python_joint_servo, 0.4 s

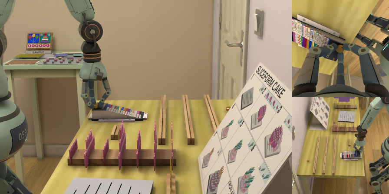R joints -13 12 137 -6 22 -155, 295 74 61, 1 0 -100, -99 11 -1, 18, tips 0 -18 146, 14 8 146, -14 9 146. Torso joints 258. Base. Camera 543 -1264 463, -5 96 -27, 100 5 -2
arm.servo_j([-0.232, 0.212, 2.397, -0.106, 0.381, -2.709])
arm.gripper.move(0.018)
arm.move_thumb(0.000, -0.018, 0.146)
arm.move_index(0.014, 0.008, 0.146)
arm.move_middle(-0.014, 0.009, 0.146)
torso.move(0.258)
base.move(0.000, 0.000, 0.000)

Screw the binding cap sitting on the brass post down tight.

arm.servo_j([-0.231, 0.217, 2.398, -0.101, 0.373, -2.121])
arm.gripper.move(0.003)
arm.move_thumb(0.000, -0.011, 0.143)
arm.move_index(0.005, 0.004, 0.142)
arm.move_middle(-0.006, 0.002, 0.141)
